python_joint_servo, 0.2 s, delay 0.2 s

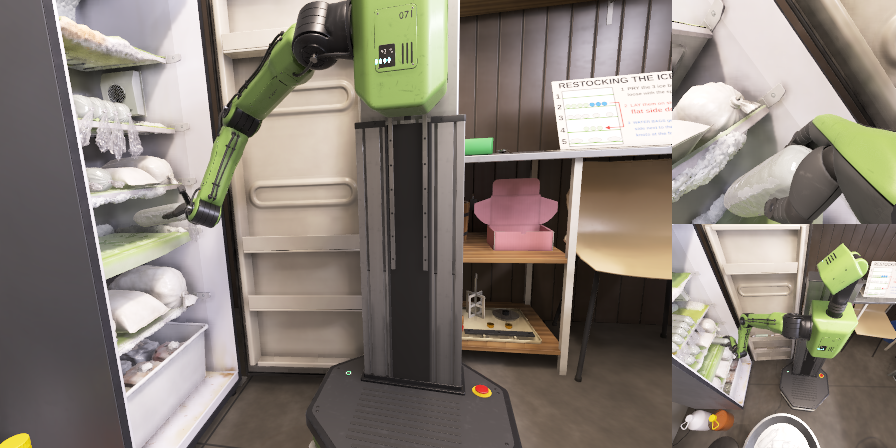R joints -56 56 75 -89 -135, -69 -734 731, 1 -97 -25, -98 -5 18, 40, tips 16 20 124, 21 75 125, 5 74 125, -12 67 121. Torso joints 588. Base. Camera 837 92 882, -94 -30 -19, -29 95 -5
arm.servo_j([-0.982, 0.980, 1.312, -1.561, -2.355])
arm.gripper.move(0.040)
arm.move_thumb(0.016, 0.020, 0.124)
arm.move_index(0.021, 0.075, 0.125)
arm.move_middle(0.005, 0.074, 0.125)
arm.move_ring(-0.012, 0.067, 0.121)
torso.move(0.588)
base.move(0.000, 0.000, 0.000)

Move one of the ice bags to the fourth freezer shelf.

arm.servo_j([-0.846, 0.973, 1.050, -1.343, -2.439])
arm.gripper.move(0.025)
arm.move_thumb(0.021, 0.056, 0.112)
arm.move_index(0.020, 0.053, 0.119)
arm.move_middle(0.005, 0.062, 0.123)
arm.move_ring(-0.012, 0.066, 0.120)
torso.move(0.591)
